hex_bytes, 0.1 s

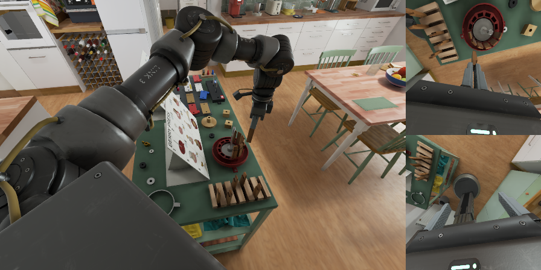R 338 241 -2, 0 100 0, 78 0 -62, 110. L 202 477 511, 0 100 0, 30 0 95, 5. Base. Head 38 46. Camera 735, 0 72 69, 100 0 0

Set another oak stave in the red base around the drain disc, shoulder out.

8008008008008008000008A98E47F67FD7FF6D8FFE800800800800800
